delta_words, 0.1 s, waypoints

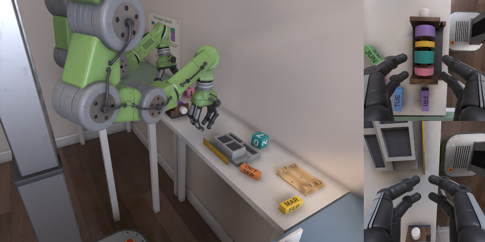R 82 506 867, 0 100 0, -87 0 -49, 14, tips 18 -15 147, 18 15 146, -18 15 147, -18 -15 146. L -53 482 1178, 17 94 -30, -87 0 -50, 60, tips 18 38 146, 18 -38 147, -18 -38 147, -18 38 147. Base. Camera 586, 0 49 87, 100 -1 0

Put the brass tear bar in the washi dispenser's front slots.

R down 20 tipaway 0 open 1t500500500i500500500m500500500r500500500 L right 1 near 1 tipaway 0 open 1t500500500i500500500m500501499r500499499 B501499500
